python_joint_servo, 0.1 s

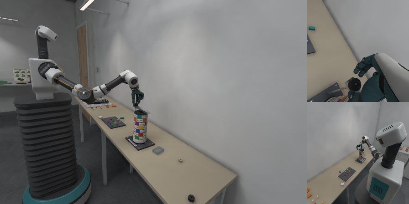R joints 48 47 72 63 -97 -39, 527 -511 294, -1 0 -100, 85 53 -1, 39, tips 15 20 124, 24 74 125, 7 74 125, -10 41 66, -21 39 59. Torso joints 405. Base. Camera -40 -1459 609, 59 76 -26, 80 -60 7
arm.servo_j([0.836, 0.827, 1.251, 1.104, -1.686, -0.672])
arm.gripper.move(0.039)
arm.move_thumb(0.015, 0.020, 0.124)
arm.move_index(0.024, 0.074, 0.125)
arm.move_middle(0.007, 0.074, 0.125)
arm.move_ring(-0.010, 0.041, 0.066)
arm.move_little(-0.021, 0.039, 0.059)
torso.move(0.405)
base.move(0.000, 0.000, 0.000)

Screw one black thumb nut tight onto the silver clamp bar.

arm.servo_j([0.908, 0.804, 1.159, 1.115, -1.753, -0.837])
arm.move_thumb(0.016, 0.020, 0.124)
arm.move_index(0.024, 0.075, 0.125)
arm.move_ring(-0.010, 0.041, 0.065)
arm.move_little(-0.022, 0.039, 0.060)
